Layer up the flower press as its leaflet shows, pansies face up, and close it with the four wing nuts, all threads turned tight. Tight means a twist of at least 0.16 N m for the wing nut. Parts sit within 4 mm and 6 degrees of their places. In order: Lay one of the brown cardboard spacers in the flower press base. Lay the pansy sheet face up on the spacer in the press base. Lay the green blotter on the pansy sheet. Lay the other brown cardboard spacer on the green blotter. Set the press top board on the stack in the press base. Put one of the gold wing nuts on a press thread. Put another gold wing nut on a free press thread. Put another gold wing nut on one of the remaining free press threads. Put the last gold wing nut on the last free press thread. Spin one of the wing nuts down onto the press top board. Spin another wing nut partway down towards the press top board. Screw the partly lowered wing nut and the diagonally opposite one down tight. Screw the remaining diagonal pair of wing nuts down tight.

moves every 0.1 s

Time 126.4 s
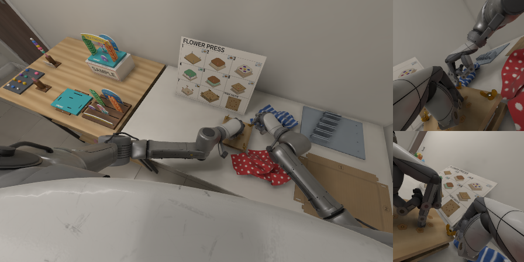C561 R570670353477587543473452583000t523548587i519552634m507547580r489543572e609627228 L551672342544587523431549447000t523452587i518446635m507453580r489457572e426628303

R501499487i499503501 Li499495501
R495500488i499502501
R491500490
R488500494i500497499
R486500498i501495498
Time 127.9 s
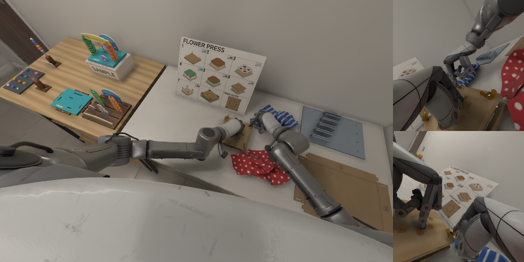C561 R569670355477587543473452583000t523548587i519553635m507547580r489543572e609628229 L551672342544587523431549447000t523452587i518445636m507453580r489457572e427628303

R507500488i500499500
R502500486i500498499 Li500498500
R496500487i500497499
R491500490i500497499
R488500494i501492498
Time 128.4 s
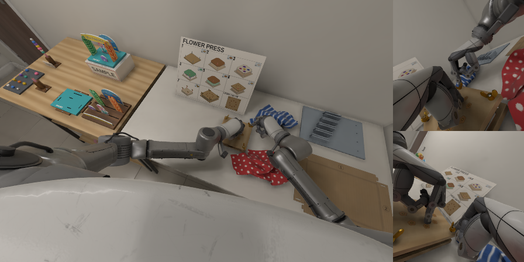C561 R569670349478587543474452584000t523548587i517558636m507547580r489543572e608628223 L551672342544587523431549447000t523452587i518447635m507453580r489457572e426628302

R483500497i501492497
R479500501i501490497 Li499495501
R478500504
R484500508i501493498
R489501511i501493498 Li499492502
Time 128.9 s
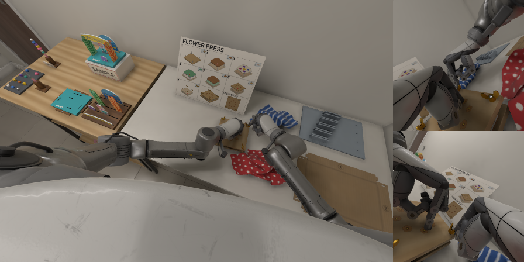C561 R565670353478587544474452583000t523548587i519549634m507547580r489543572e604630225 L550672342544587523431549447000t522452587i519448634m507453580r489457572e426628303

R494502511
R502503510 Li498492502
R510503506i500498499
R513503502
R512500496i500499500 Li498492501
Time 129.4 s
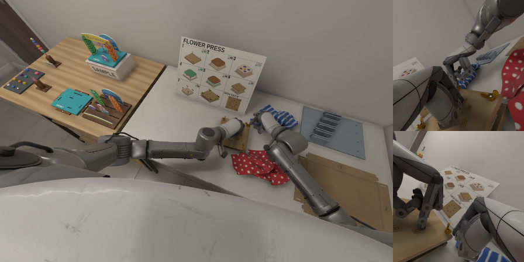C561 R568670355477587543473452583000t522547587i519547633m507547580r489543572e608628229 L551672342544587523431549447000t523452587i518447635m507453580r489457572e427628303

R509499492i499504502
R505499489
R501500488
R496500488
R493500491
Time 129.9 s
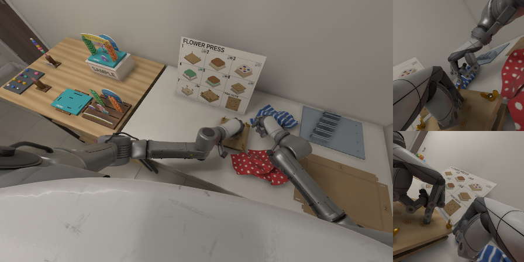C561 R570670350477587543473452583000t522548587i519550634m507547580r489543572e609627224 L551672342544587523431549447000t523452587i518446635m507453580r489457572e427628303

R495500495i500502501
hold
R500500500
hold
R500499500 L500506501
R500496500 L500500501
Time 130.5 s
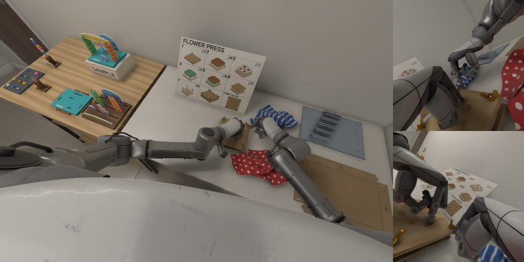C561 R568670349477587543473452583000t523548587i519552635m507547580r489543572e608628223 L551672342544587523431549447000t523452587i518446635m507453580r489457572e426628303

R501492499 L499492500
R501487499 L493481497
R500483498e502498499 L484472493i500499500e481486515
R498481498 L475467490i501503499e472483514
R497481499 L469467488i501504499e468483511
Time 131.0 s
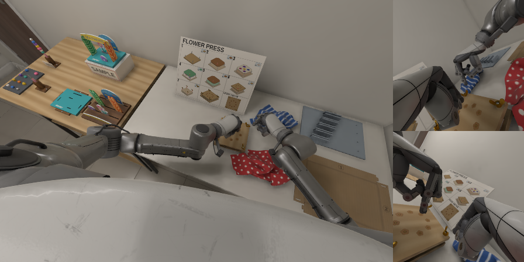C562 R568664348477587543474452583000t523548587i519552635m507547580r489543572e609627221 L545662339543587523431548446000t523452587i518447635m507453580r489457572e418623308

R498482500 L474474490i499500500e473486507
R498483500 L483483494i500499500
R499490500 L492492497
hold
Li500501500
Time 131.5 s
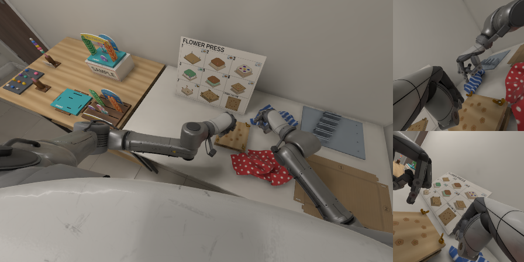C562 R568657348477587543474452583000t523548587i519552635m507547580r489543572e611626222 L537654337543587522431548446000t523452587i519448634m507453580r489457572e410618309

R499499499 Li500502500
Li500501500
Li500499500
R499499499
R498499499
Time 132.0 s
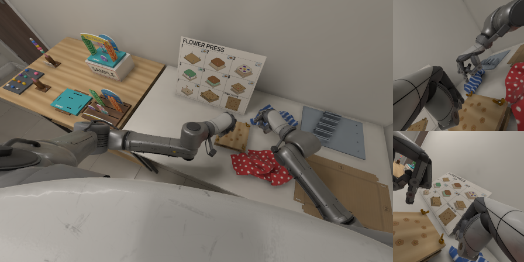C562 R568657348477587543473452583000t523548587i519552635m507547580r489543572e611626222 L537654337543587522431548446000t522452587i519450634m507453580r489457572e410618309

hold
R499499499 L499499499i499498501
hold
hold
Lt500500502i500496501
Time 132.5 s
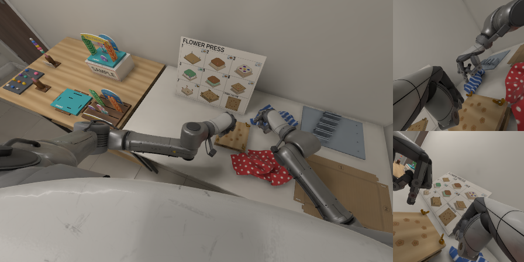C562 R568657348477587543474452583000t523548587i519552635m507547580r489543572e610626222 L537654337543587522431548446000t523452587i519448634m507453580r489457572e410618309

Lt498500516i499482504m499499512
Lt494517540i500466505m498490534
Lt488546544i504451501m499460550
Lt489553529i507459497m500444541
Lt493539508m502452519
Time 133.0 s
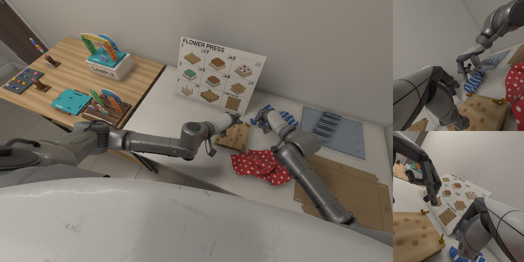C562 R568657348477587543473452583000t523548587i519552635m507547580r489543572e610626222 L537654337543587522431548446080t510498635i523397637m505409635r489457572e410618309

Lt497519498i504488497m502473503
Lt499508498m501486500
hold
hold
Rt500500503i499504501m500500501
Rt498499519i499520504m499501514 Lm500499500
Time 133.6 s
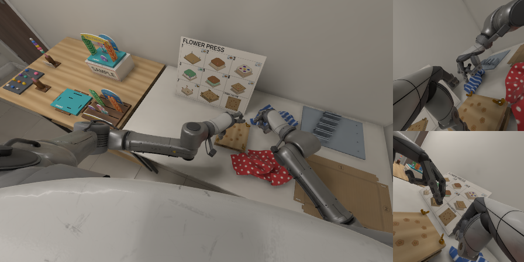C562 R568657348477587543473452583000t522548587i519552635m507547580r489543572e610626222 L537654337543587522431548446104t509510633i525388635m507388636r489457572e410618309

Rt493481541i501539504m498513536
Rt488451543i504550500m499546550
Rt489445526i505540497m501561539
Rt494465507i506523496m502550517
Rt498485498i504509498m501526502
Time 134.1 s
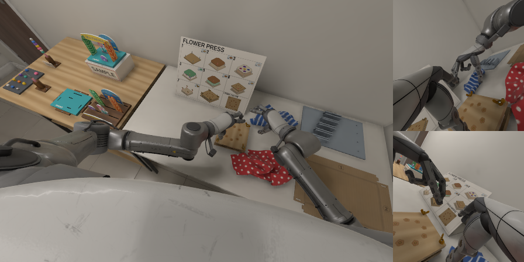C562 R568657348477587543473452583094t510496634i523609636m507604636r489543572e610626222 L537654337543587522431548446104t509510633i525388635m507387636r489457572e410618309

Rt499494499
hold
Rt500499500i500499500m500499500 Lt500498501
R500499499501500501500t501507500i500496500m500495500 L499499499501501500500t501493501i500503501m500504500
R501499498503500503500t502510500i500493500m500492500 L499500500501502500500t502490501i500507501m500507500
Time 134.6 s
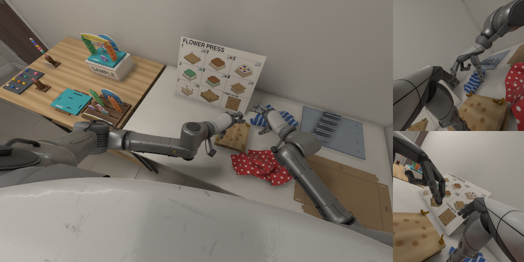C562 R568657348476586544474450583098t509495634i525609635m507609635r489543572e610626222 L537654337543587523430548447100t509506634i525389635m507389636r489457572e410618309

R502499496506500504500t502511500i500491500m500490500 L498500500501504500500t502488500i500510500m500510500
R502498496508499505500t502510500i500490500m500490500 L498500500501504500500t502490500i500509500m500511500
R501497495510497507500t502510500i500489500m500489500 L497501500501505500500t502490500i500509499m500511500
R499495495513495508500t502511500i500489500m500489500 L496502500502508500500t502490500i500509500m500511500
R497494495515490506500t502511500i500489500m500489500 L495502499502510500500t502489500i500510500m500511500
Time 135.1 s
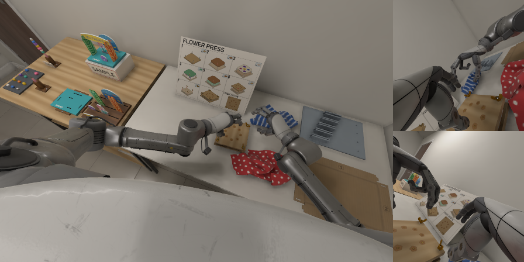C561 R568655347464574557476433571064t512511634i525592635m506592635r489543572e613624218 L536655337545587520425550457067t512489634i525406636m507406636r489457572e407616311

R493492495516485503500t502511500i500489500m500489500 L494502499502511501500t502489500i500510500m500511500
R492492496515481499500t502510500i500489500m500489500 L493503500502512501500t502490500i500511500m500511500
R492492496515479497500t501509500i500489500m500489500 L493503500502514501500t501491500i500511500m500511500
R494493496513477494500t501508501i500489500m500489500 L492503499502515502500t501492500i500511500m500511500
R497495495511476491500t501508501i500489500m500489500 L490503499502517503500t501492501i500511500m500511500
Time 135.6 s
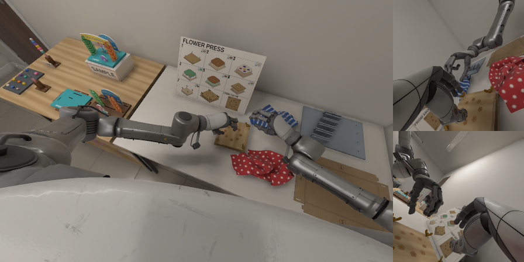C562 R564651345446560559452421538033t514526634i525575635m506575635r489543572e633605233 L532657336547587513415548479035t514475634i525423636m507424636r489457572e403608317

R501497496509475488500t501508500i500496500m500495500 L489503499502517503500t501492501i500506500m500506500
R505498498508475486500t501503500i500496500m500496500 L490503499502517504500t500497500i500506500m500506500
R508498499506476485500i501500500m500499500 L491502499503517505500t501496500i500505500
R510499499505476484500t500507498i500496499m500496498r500500499 L492501501503517506500t500496498i500504499m500503499r500500499
R511500501503477483500t500501500i500499500m500499500r501500500 L492501503503517507500t501489497i500505498m500505498r500500497
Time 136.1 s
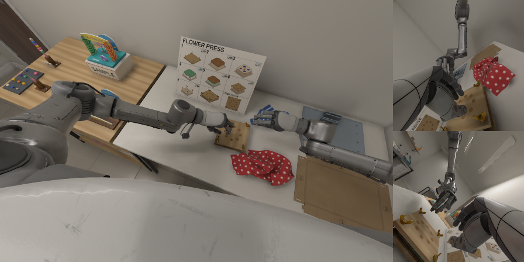C562 R567651343441568542425434501019t516533633i526569635m506568634r489543571e640586255 L528659336542591504409541509019t516467634i525432635m507432635r489457571e404594328

R510502503501477482500t500503500i500498500m500498500r500500499 L493501503503516508500t500499500i501500500m500500499r500499500
R509503504500478482500t500510498i499495499m500495499r500500498 L494501502503513510500i500499501m500499501r500500501
R506504505499478481500t500501500i500499500m500499500r499500500 L496503502502510511500
R503506507497479480500t499497501i500501501m500502501r500500501 L497503502502507512500
R499508508496480479500i501503501 L498504501503505513500t500501500
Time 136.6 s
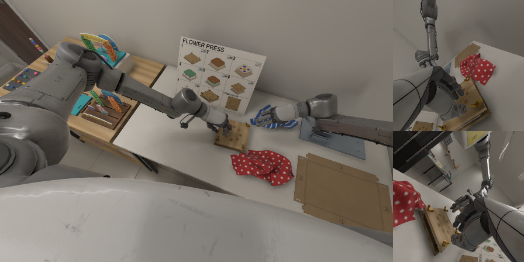C562 R572655345454586520413461470017t516534634i525568635m506567635r489543571e637573276 L525661337524597502407523528019t516467634i525431636m507431636r489457571e414575342

R494509509496481479500 L498504499503504513500
R490509510495483480500t500499500 L498503497501502511500
R487509510496485480500 L498502495500500509500
R484509509496486481500 L498502492500498508500
R483509508497489483500 L498502491499498507500
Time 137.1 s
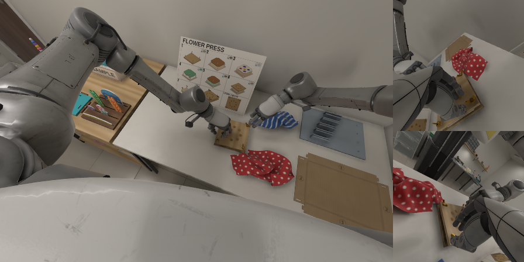C562 R568661349482598503416487447020t516533634i526569635m506568636r489543571e623565297 L524663335507600503405506529020t516467634i525431636m507432636r489457571e430560349

R483507507498491486500 L498502491499498506500
R485505505499493490500 L499501493499498505500
R488504504499495492500 L500500494499498503500
R491504502499497494500 L500500494499499502500
R491502502500498495500 L499500494499499501500
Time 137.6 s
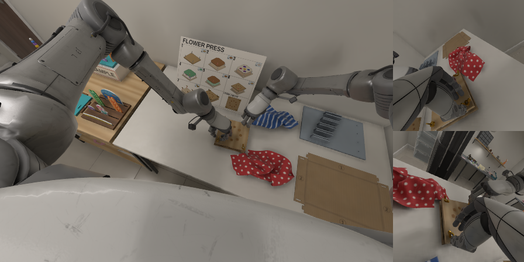C562 R562664351498600500420498439020t516533634i526569635m506568636r489543571e611563308 L523664332500600501404500526020t516467634i525431636m507432636r489457571e437555350

R494501500500499497500 L499500496499499501500
hold
hold
hold
hold
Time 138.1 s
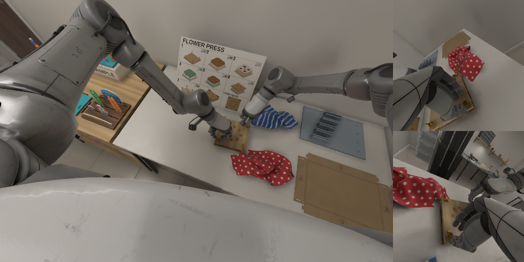C562 R561665352500600500421500439020t516533634i526569635m506568636r489543571e609563309 L523664332499600500403499526020t516467634i525431636m507432636r489457571e438555350

R500507499 L499507499
R500514499t500502500i500498500m500498500 L499514499500499500500t500498500i500503500m500503500
R499512498500501500500t501505500i500495500m500495500 L500512499t501495500i500506500m500506500
R499504499t501505500i500495500m500494500 L500505500
Rt501505500i500494500m500494500 L499500498501501500500t501496500i500506499m500506499
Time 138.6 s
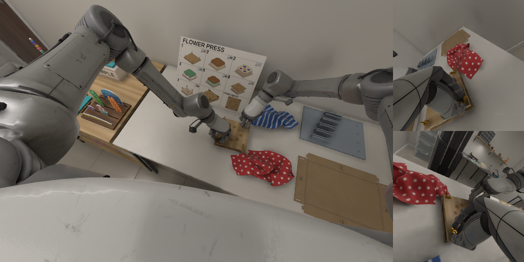C562 R562669351500600500420500440010t516537634i526564636m506563636r489543571e608567309 L523669332499600500403499525010t516463634i525437636m507437636r489457571e438559350

R499499498500501500500t501504500i500494500m500494500 L499499498501502500500t501496500i500506499m500506499
R499499498500503500500t500500499i500494500m500494500 L500499499500503500500t501496500i500506500m500505500
R499499499500505500500t500499500i500494500m500494500 L500499499500506500500t501496500i500499500m500502500
R499499499500509500500t501507498i499497499m500498498 L499499499500516500500t500494498i499502499m500502499
R500499499501513500500t501511497i499498498m500498497r500500498 L499500500500529500500t502483493i498508496m499507495r500500497e510507499
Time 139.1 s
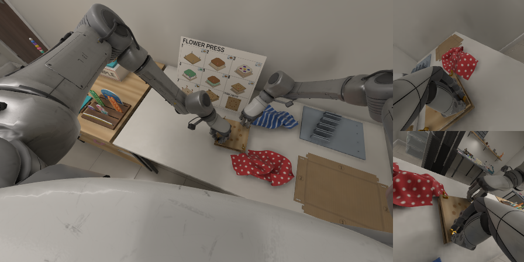C562 R562669352500600500414500448003t517538634i526557636m507558636r489543571e610567308 L523669332500600501409499542002t517459634i525439636m507442635r489457571e439559350

R501500499501517500500t501513497i499498498m500497497r500500497 L500500499500542500500t503475488i497514494m499512493
R500500499500521500500t501508498i499498499 L499500499500551501500t502478489r500500497
R501500499500523500500t500505499i499498499m500495498r500501498 L500500499499556501500t502479490i497514494r500500497
R500500498500524500500t500505499i499497499m499494498r500501498e515498488 L500500499499557501500t502478490m499510495r500500497
R500500498500524500500t500506498i499496499 L499500499500557500500t502478490i497515494r500500497
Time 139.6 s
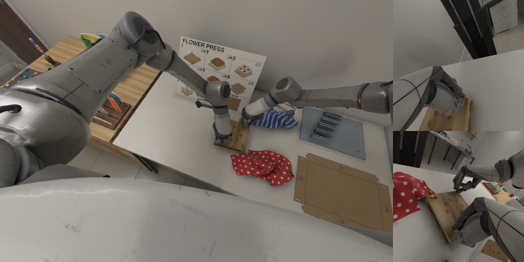C562 R561669352500600500401500485000t518545633i525556634m507558635r489544567e618565302 L523669332500600500482500598000t518453632i525440635m507445633r489457566e457562348

R500501498500524500500t500507498m499493497r500500498 L499500498500557500500t502477489r500499497e552509486
R500501498500524501500t500509497i499496499 L499500498500557501500t502477489i498516494m499511495r500499497e546514483
R500500498501523501500t500510496i499495498m500492496 L499500499500555501500t502476489r500499497
R500501498501520500500t500511496i499494498r500500499 L499500499500547501500t502476488r500499497
R499500498500515500500t500509497i499495498m500493497 L499500499500537501500t502481492i497511496m499508496r500499499e526504488
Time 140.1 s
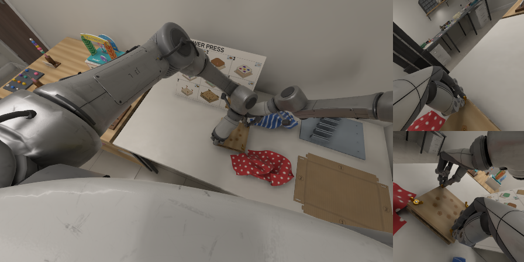C562 R562669352500600500403500525000t518545633i525556635m507558635r489544565e625563296 L523669332500600500569500572000t518453632i527442635m507445634r489455561e479564341

R499500499500508500500t500503499i500499499m499498499 L499499499500521500500t500494497i498504498m500503498r500500501
R499498499500502500500t500500499i500501500m499500500r500500501 L500498500t500501500i499499500m500500499r500501502
R499493499500497500500t500499500i500502500m499501500 L500493499500498500500m500499500
R499489499500492500500t500499500m500501500 L500488499500492500500t500501500i500499500
R499489499500480500500t500499500i500502500m500502500 L499489499501480500500t500502500m500499500
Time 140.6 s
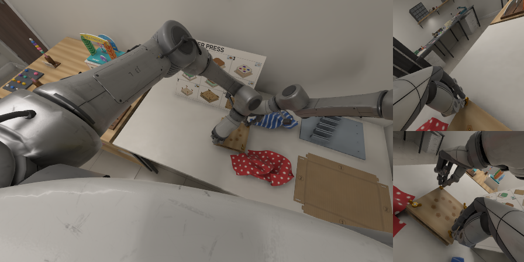C562 R562667352500600500403500524000t518544633i525557635m506559636r489544566e625561295 L523666331500600500574500567000t518454632i526440636m506444634r489456563e481562341

R498492499500466500500t499495501i500505501m500505500r500500502 L498493499501466500500t499505501i500497500m500495501r500500502
R497496500500452500500t498491501i500509501m500508500r500499503 L498496500500452499500t498510501i500493500m500490501r500501505
R497498500500443499500t498490501i501509501m500508500r500499504 L498498501500444499500t498510502i500492500m500490501r500501506
R498499500500440499500 L498500501500440499500t499508501m500493500r500500505
R498498499499439499500i501503500r500500502 L498500499500439499500r500500503
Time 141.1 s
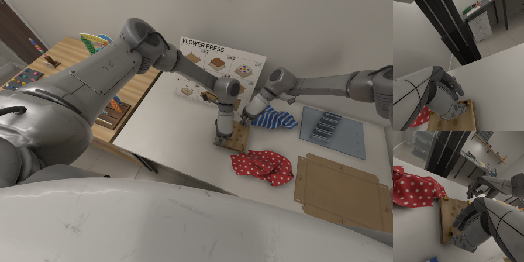C562 R562665351499600501425500434018t516533634i526567636m506568636r489543570e611563308 L523665331498600501487499599018t516466634i526432635m506433635r489457570e459565347

R498498498499439499500e443500532 L498499498500438498500r500500502
R498498498500438499500i500501500 L499498499500438498500t500501500
R499498499500438498500 L499499499500439498500
R500498499500439498500 L499499499500439498500
R500498498500439498500 L500499498500439498500
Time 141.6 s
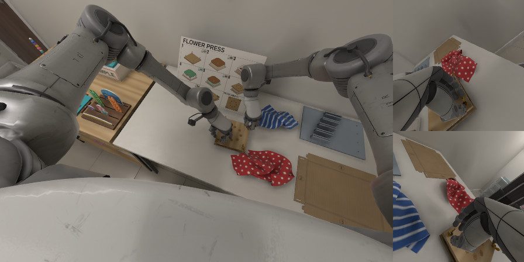C562 R562665351499600501526501404019t516533634i526568636m506569636r489543571e588560321 L524665332499600500405499532019t516467634i526431635m506432635r489457571e438559350

R501499498500439498500 L501498497500439498500e535461505
R501499498500438498500e477483509 L502497498501439499500e535477502
R501499499500440499500 L500499500502440500500e512514498
R499500499500447499500e489485504 L495503500502447501500e490543495
R498501499500457499500e497492501 L493504498502458501500e489545494
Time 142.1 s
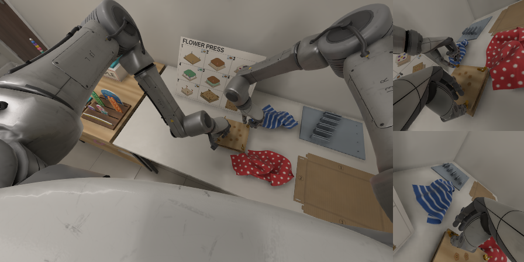C562 R562665351499600500596501473019t516533634i526568636m506569636r489543571e578548325 L523665332500600499424500435019t516467634i526431635m506432635r489457571e445556351

R498502499500475499500 L495503498501475501500e497528495
R500500500500491499500
L501500499
hold
hold
hold
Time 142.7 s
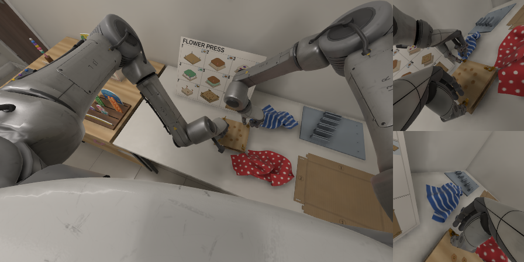C562 R562666351500600500599500488019t516533634i526568636m506569636r489543571e578548325 L523665332500600500434500425019t516467634i526431635m506432635r489457571e444563349

hold
hold
hold
R501506498500502500500 L500507498500497500500
R501512498500504500500t500502500i500498500m500497500 L500512498500494500500t500499500i500502500
R501510498500504500500t501505500i500494500m500494500 L500510499t501496501i500505500m500504501
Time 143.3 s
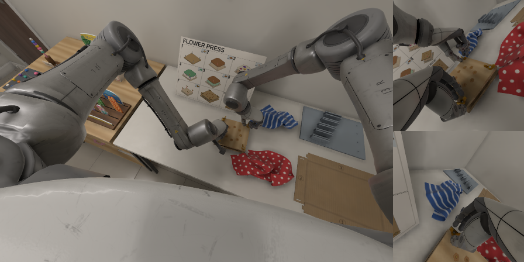C562 R562668351500600500599500485019t516533634i526568636m506568636r489543571e578550325 L523668332500600500437500422019t516467634i526431635m506432635r489457571e445567348

R500503499 Li500505500
Rt501504500i500494499m500494499 L500500499t501495500i500506500m500504500
R500499498500501500500t501504500i500494499m500494499 L500500499501501500500t501494500i500506500m500506500
R500499499500503500500i500495500m500495500 L500500499501503500500t501494500i500506500
R500500499500507500500t501504500i500501500m501500500 L500499499500507500500t501495500i500506500m501505500
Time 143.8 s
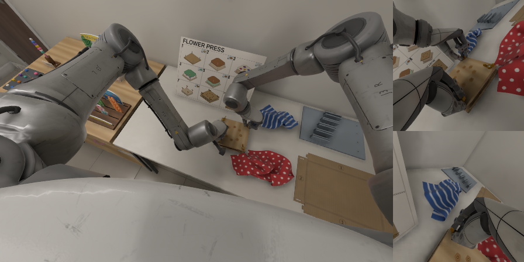C562 R562669351500600500598500480004t517540634i526560636m506560636r489543571e578552325 L523669332500600501436500423005t517460635i526440636m506439636r489457571e445568348

R499500499501518500500t500502500 L500499499500521500500t501494498i499504499m500503499
R499500499501532500500t501510497i498494498m500493497r500500499 L500500499500537500500t502482493i498509496m500507496r500499498e481488503
R499500500500546501500t502520492i497487496m499486494r500500497 L500500499499550500500t503472487i497513493m499511493r500500497
R499500499500556501500t503528487i497484494m498481491 L500499500499557500500t503471487i497514494m499512493r500500497
R499500499500560501500t502522489m498486492r500500497 L500500499499560500500t502479490i497511495m499511494r500500497
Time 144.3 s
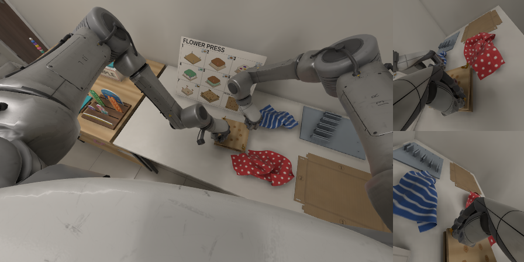C562 R562669351500600500558500419000t518546633i526556635m508559635r489543568e582561323 L524669332500600501400500492000t518454633i526443635m507441635r489457568e438560350

R500500499500561501500t503525488i497487495m498485492r500500497 L501500500499561500500t502478489r500500497
R500500499500561501500t503525488r500500497 L501501500500561500500t502477489i497511495m499511494r500500497e511512498
R500500499500561501500t503525488m498485492r500500497 L501501500500561500500t502476488m499512493r500499497
R501501499500561501500t503526487i497487494m495484492r500501497 L501501500500561500500t503475487i497512494r500499497
R501501499500561501500t503527487r500501497 L502500499499561500500t502475488r500499497
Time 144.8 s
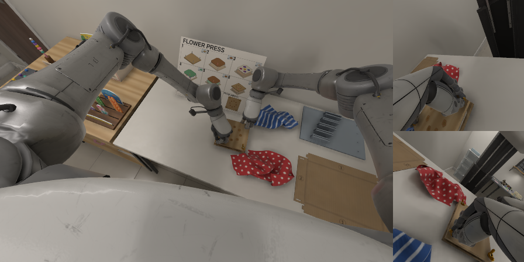C562 R562669351500600500453501412000t518546633i525553634m510558636r489544564e598571314 L523669332500600501449499586000t518454632i526443635m506442634r489455563e447562349

R502501499500561500500t503527487r500501497 L502500499500561500500t502476488m500511494r500499497
R502501498500561501500t503527487r500501498e548502467 L502500498500561500500t502476488
R502501498500561501500t503527487 L502500498500561501500t502476488r500499499
R502501497500560501500t503527487r500502499 L501500497500560501500t502476488r500499499e551509482
R502500497500552501500t503527487 L501500497500554501500t502476488
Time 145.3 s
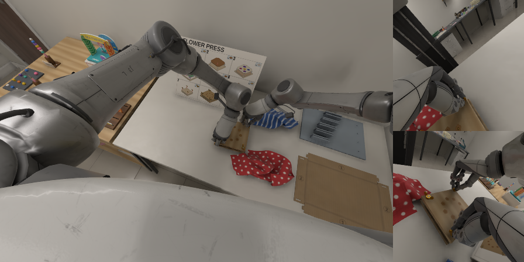C562 R562669352501600500400501500000t518546633i525553634m510558636r489546561e621570297 L523669332500600501553499585000t518454632i526443635m506442634r489454560e474564343

R501500497500541501500t502521491i497492496m496487493 L500500498500545501500t502481492i497510496m500509496
R499499498501523501500t501507497i499497499m498496498r500499500 L500499498500527501500t500494498i499503499m500503499e520502490
R499498498t500499500i500501500m500501500r500499501 L499497498500509500500t500501500i500499500m500499500r500501501
R499493499500498501500 L499493499500498500500
R498489499500492500500t500499500i500501500m501501500 L499489499500492500500t500501500i500499500
